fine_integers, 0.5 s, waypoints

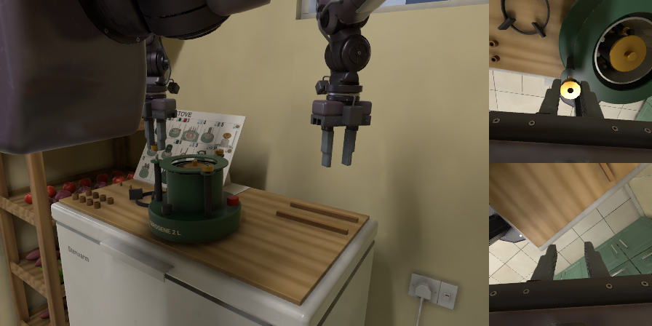R 459 -320 243, -1 0 -100, 74 -67 -1, 39. L 437 143 228, 0 0 -100, -4 -100 0, 26. Base. Camera -220 -451 407, 86 44 -25, 46 -89 2
45912,-32033,24338,-28671,-12675,48,3872,43671,14260,22842,31369,-676,70,2640,0,0,0

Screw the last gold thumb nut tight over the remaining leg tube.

45901,-32069,24325,-28664,-12669,45,3872,43687,14229,22484,31381,-678,74,1413,-13,7,-3
